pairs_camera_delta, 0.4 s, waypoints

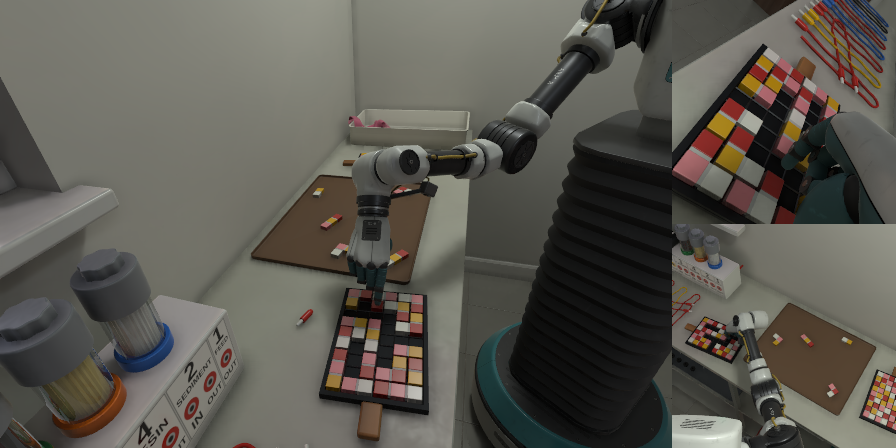R 85 121 692, 9 85 52, -20 52 -83, 36, tips 14 11 124, 15 82 125, 6 44 74, -10 40 64, -22 39 57. Base. Camera 526, -7 -84 -53

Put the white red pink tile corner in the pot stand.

position x=+38 y=-96 z=+109 rotation rx=-1.3 ry=-15.1 rz=-8.9 grip=+2 thumb thumb_x=+0 thumb_y=-2 thumb_z=+0 index index_x=+0 index_y=+1 index_z=+0 middle middle_x=+0 middle_y=+0 middle_z=+0 ring ring_x=+0 ring_y=+1 ring_z=+2 little little_x=+1 little_y=+0 little_z=+2 | base forward=+0 left=+0 turn_left=+0.0
